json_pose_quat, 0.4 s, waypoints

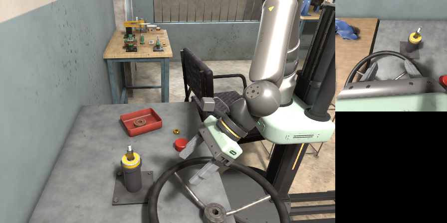R 482 462 181, 66 9 -75, 15 -99 1, 76. Base. Camera 566 852 589, -6 -84 -54, -100 8 0
{"arm": {"position": [0.482, 0.462, 0.181], "rotation": [0.024, -0.933, -0.070, -0.353], "gripper": 0.076}, "base": [0.000, 0.000, 0.000]}

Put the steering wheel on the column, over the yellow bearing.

{"arm": {"position": [0.422, 0.501, 0.101], "rotation": [0.022, -0.933, -0.066, -0.354]}}
